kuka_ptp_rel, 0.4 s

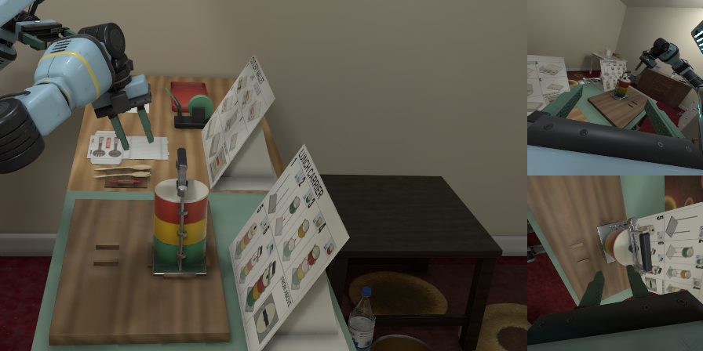R joints 141 31 -83 97 -88 98 -25, 553 -137 296, 34 0 -94, 94 1 34, 40. L joints 4 54 72 130 -49 64 -25, 344 383 351, 66 -75 -7, -74 -67 5, 110. Torso joints 362. Base. Camera 588 -1605 883, 14 90 -41, 99 -12 8

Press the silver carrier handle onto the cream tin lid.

END
